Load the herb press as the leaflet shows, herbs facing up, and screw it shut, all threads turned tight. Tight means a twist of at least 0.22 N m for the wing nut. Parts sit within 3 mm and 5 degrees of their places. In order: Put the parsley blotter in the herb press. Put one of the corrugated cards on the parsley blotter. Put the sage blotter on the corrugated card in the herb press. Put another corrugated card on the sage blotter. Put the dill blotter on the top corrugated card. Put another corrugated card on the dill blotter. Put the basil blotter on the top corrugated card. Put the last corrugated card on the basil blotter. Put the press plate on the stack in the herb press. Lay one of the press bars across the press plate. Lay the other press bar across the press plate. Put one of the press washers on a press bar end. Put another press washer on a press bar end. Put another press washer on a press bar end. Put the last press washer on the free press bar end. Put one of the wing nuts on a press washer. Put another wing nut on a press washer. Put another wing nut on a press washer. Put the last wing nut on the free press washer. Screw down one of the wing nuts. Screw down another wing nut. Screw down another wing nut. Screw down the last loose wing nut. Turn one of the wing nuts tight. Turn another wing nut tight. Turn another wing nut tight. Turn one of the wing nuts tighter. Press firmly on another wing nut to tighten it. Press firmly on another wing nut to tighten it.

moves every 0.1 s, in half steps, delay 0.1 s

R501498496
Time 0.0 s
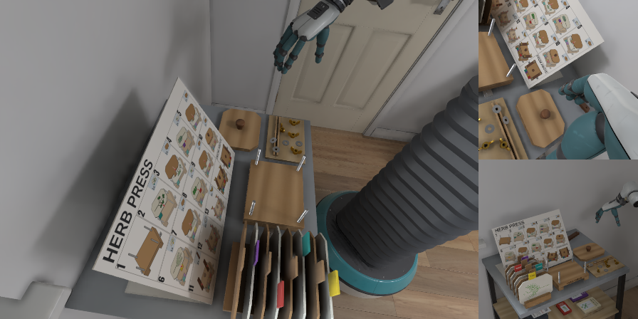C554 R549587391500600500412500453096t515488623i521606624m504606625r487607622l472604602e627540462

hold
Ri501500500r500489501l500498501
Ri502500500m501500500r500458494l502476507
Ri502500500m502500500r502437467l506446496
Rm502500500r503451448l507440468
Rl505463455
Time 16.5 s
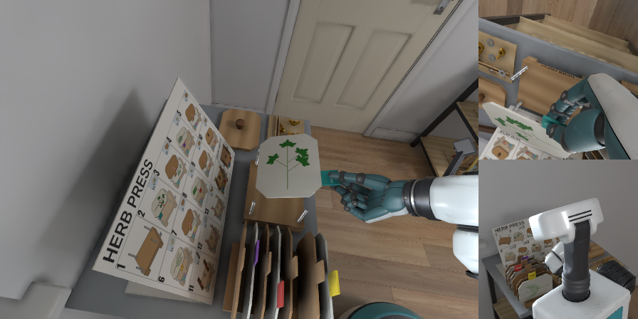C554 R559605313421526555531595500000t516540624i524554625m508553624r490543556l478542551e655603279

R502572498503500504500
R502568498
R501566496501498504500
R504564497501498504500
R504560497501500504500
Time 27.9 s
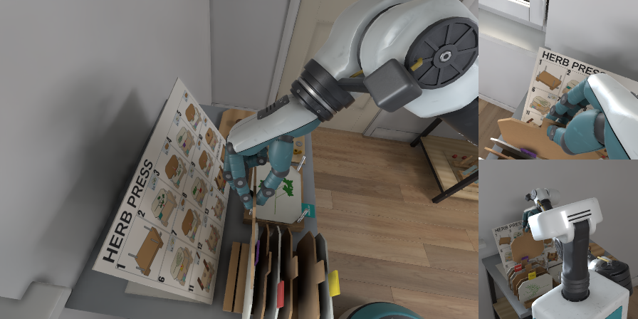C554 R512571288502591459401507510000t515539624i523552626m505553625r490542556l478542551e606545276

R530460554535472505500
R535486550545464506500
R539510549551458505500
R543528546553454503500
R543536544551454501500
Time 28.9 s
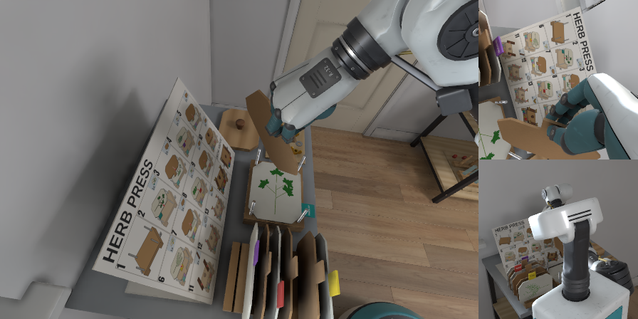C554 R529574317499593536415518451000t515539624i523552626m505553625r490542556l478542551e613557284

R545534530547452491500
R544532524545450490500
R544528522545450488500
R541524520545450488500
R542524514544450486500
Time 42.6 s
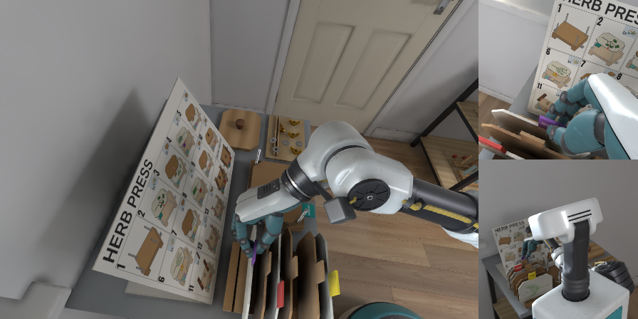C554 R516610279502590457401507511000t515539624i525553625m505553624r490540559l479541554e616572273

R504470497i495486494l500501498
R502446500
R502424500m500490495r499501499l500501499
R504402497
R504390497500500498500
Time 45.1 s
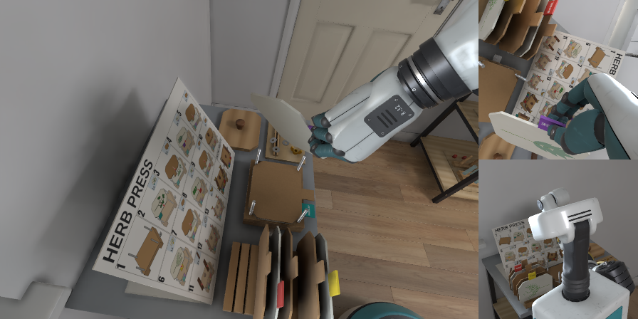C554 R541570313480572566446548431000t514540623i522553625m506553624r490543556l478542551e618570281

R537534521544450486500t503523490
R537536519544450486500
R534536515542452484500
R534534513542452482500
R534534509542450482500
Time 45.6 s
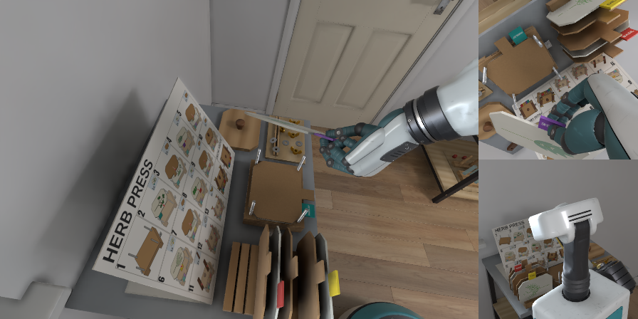C554 R549580319455548575483578440000t514540624i522553625m506553624r490543556l478542551e630583286

R535534505542452480500
R535534501540452480500
R534530499539452478500
R532530498539454478500
R530526496535458479500
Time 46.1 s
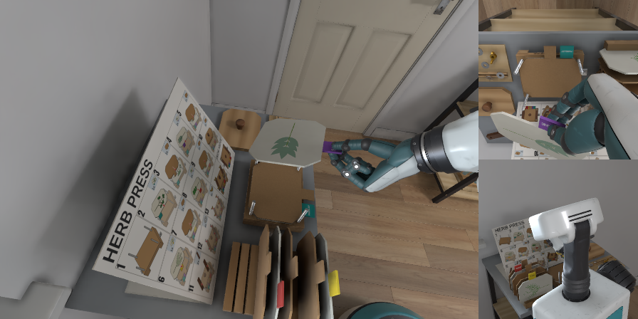C554 R557588320431533565519594473000t514540624i522553625m506553624r490543556l478542551e644593289

R523520495526468484500
R516512496517478490500
R508504497509490495500
R504500497504496497500
hold
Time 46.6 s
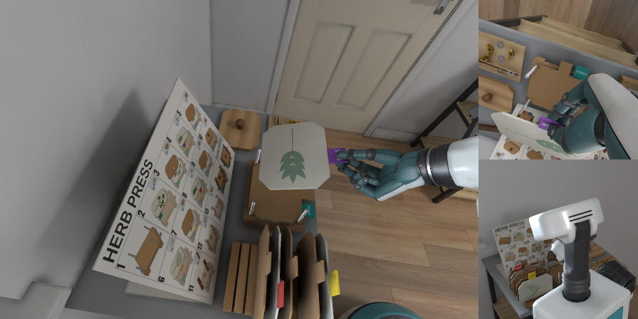C554 R560593319422530554532594495000t514540624i522553625m506553624r490543556l478542551e653597290

hold
hold
hold
hold
R500496498
hold
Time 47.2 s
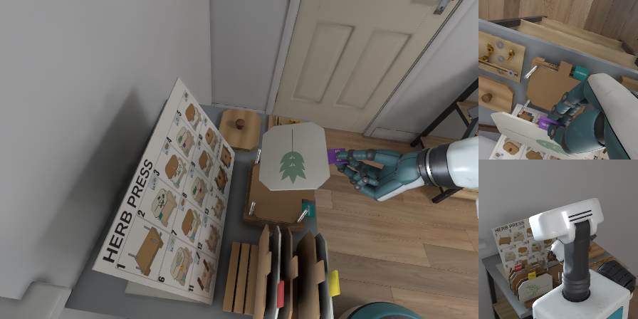C554 R560593319422530554533594495000t514540624i522553625m506553624r490543556l478542551e653597290

hold
hold
R502512498502500502500
R502532498503500504500
R502558500503500506500
R500570500501500506500
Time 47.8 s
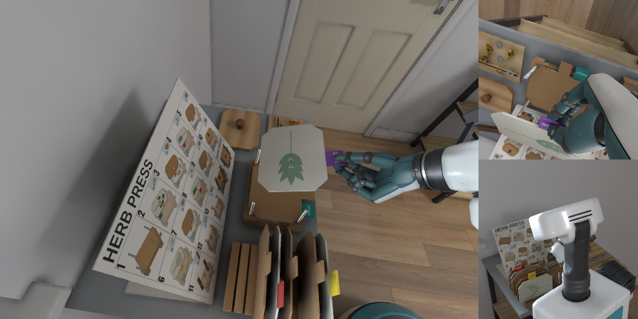C554 R560596319421529554532595495000t514540624i522553625m506553624r490543556l478542551e654598289

R502578500501500504500
R502576500501500504500
R502570498501500504500t502522490
R502566498501500504500
R502564498501500504500
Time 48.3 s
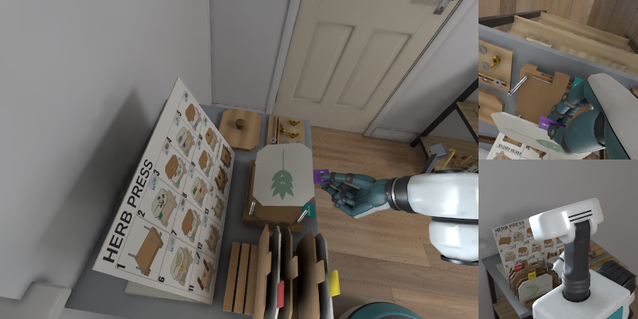C554 R560615320420526555528596496000t514539624i522553625m506553624r490543556l478542551e662603285

R504564497501500504500
R504554497
R504546497502500498500
R502534498499500490500
R502524498497500482500
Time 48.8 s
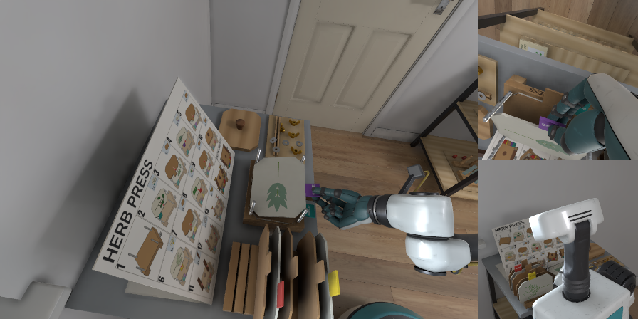C554 R560631320420524555527596496000t514539624i521552625m506553624r490543556l478542551e666606281

R502512498497498482500
R502506498498500484500
R502500498499500490500
hold
Rt502521491i498484492m499491495
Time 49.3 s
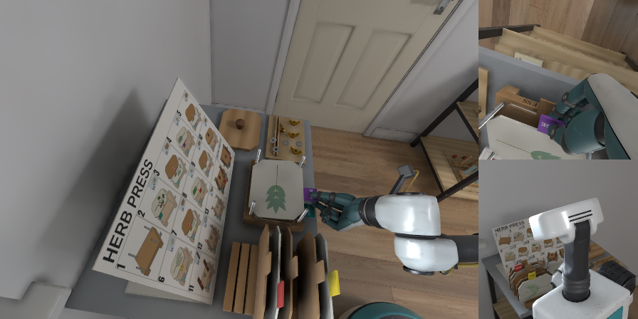C554 R560636319424535554539592495000t514540623i522554626m506553624r490543556l478542551e662605279

R500496498
hold
Ri501482491m501492496
Rt501511496i502490496m501496498
Rt499500500i500500501m499500500
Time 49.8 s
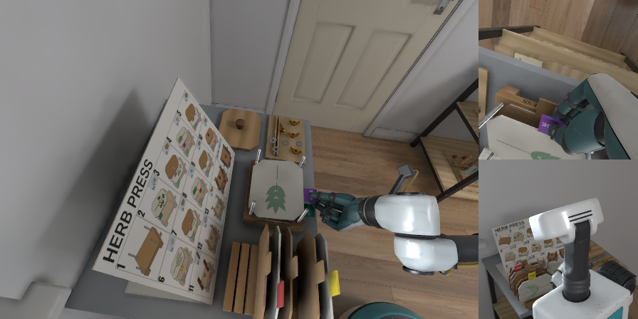C554 R560636319424535554539592495000t514540623i519554625m505553624r490543556l478542551e661605279

Rt500498500i499502500m499502500
Rt500496500i499503500m499504500
Rt500496500i498504499m500504500
Ri499503500
Rm500502500
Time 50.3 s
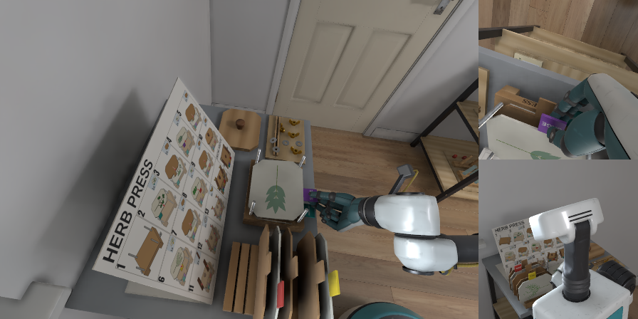C554 R560636319424535554539592495006t514536623i518558626m505557625r490543556l478542551e661605279

Ri500501500m500502500
Rm500503500
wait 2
R508498497
R512498496m499503501
R522496497m499503501
R528488496
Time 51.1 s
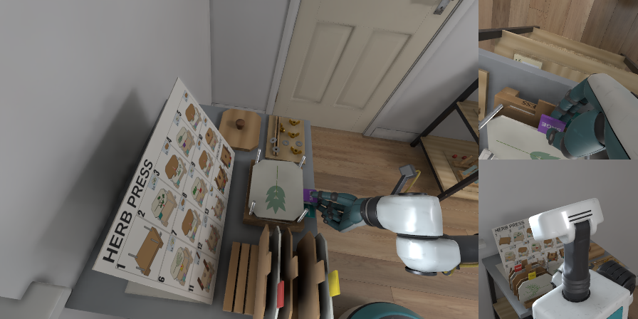C554 R562635319424536554539592494010t514535624i518560625m504559624r490543556l478542551e662606280

R533468493498502502500m500500501
R535450491495508505500m501499500
R525442488487520510500i501500500r500499502l500499501
R512444488478532515500t500499500i503501500m501500500r500498504l500499504
R496452484467542523500t501498500i504501500m501501500r500497505l501498506
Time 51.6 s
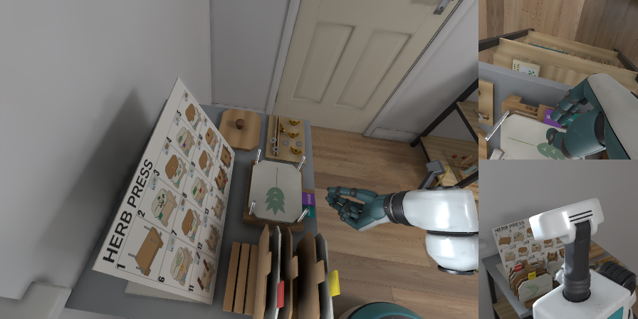C554 R569626317427535559533593485010t514535624i518560625m505560625r490543557l478541551e669605284

R485464482460552528500t501498501m501501500r500499506l500500504
R479470479456556529500i503500500m501501500l500500503
R479472477455558527500i502500500r500501503
R480472473453558523500r500500502l501500502
R479472469452558521500
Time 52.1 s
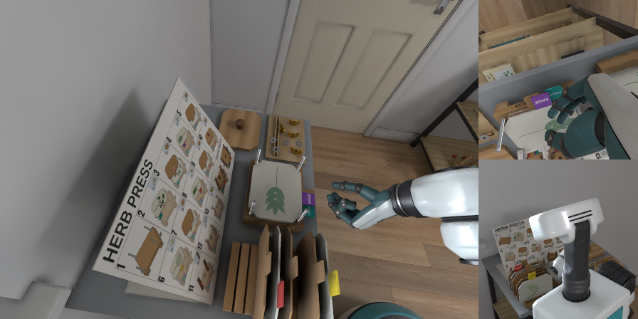C554 R566619313450546573496584445014t515532625i523561625m506561625r490541564l478540557e662602287

R479472467452558521500r500499501
R479474465452558519500r500499501l500499501
R479474463450556517500
R478474461450556515500r500500501
R476474457449558513500
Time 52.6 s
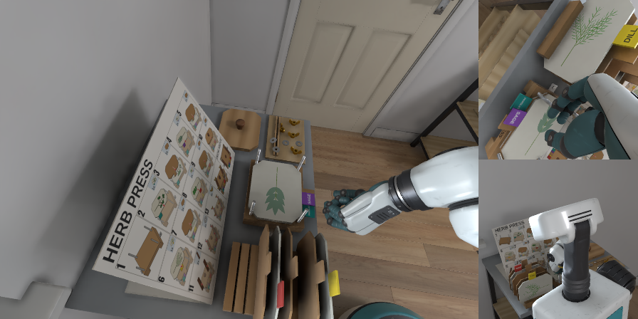C554 R561614305477571567451551429014t515532625i524561625m506561625r490540566l478539559e653599286

R475474455449556509500
R475472453447556508500
R475470453446556506500
R475470451446556506500
R473468449446554504500
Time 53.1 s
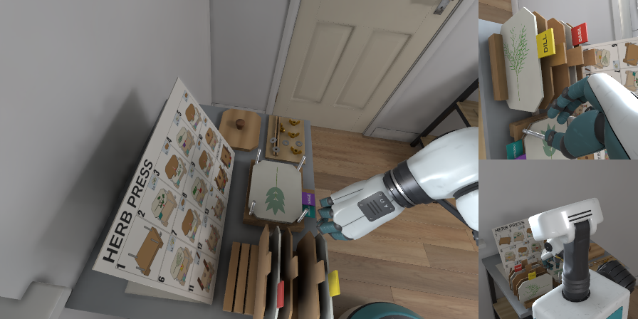C554 R555608292497594534417517448014t515532625i524561625m506561625r490540566l478539559e645595286

R473468449443554500500
R473466451443554496500
R473462451443552494500
R473462453445550494500
R476474459449546493500
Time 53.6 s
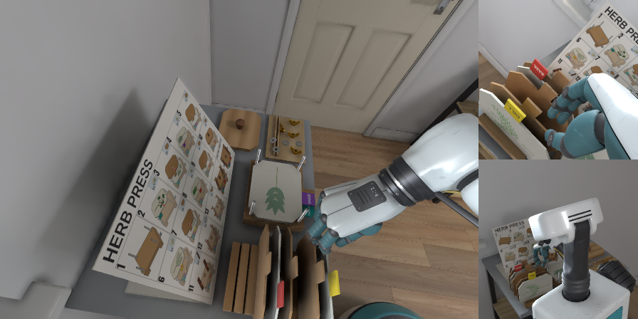C554 R548600278504599484401502487014t515532625i524561625m506561625r490540566l478539559e640592285

R481488466457538494500
R489502477473524496500
R496512486486512498500
R499510494
R502504498498502500500
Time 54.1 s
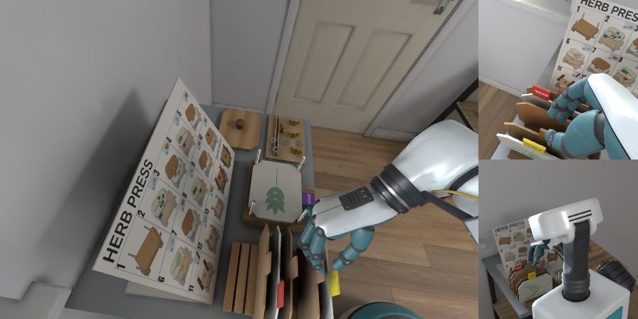C554 R544600271501590457401507510014t515532625i524561625m506561625r490540566l478539559e639592284

R502498498500500500500
hold
hold
R502506500
R504516499
R504528497
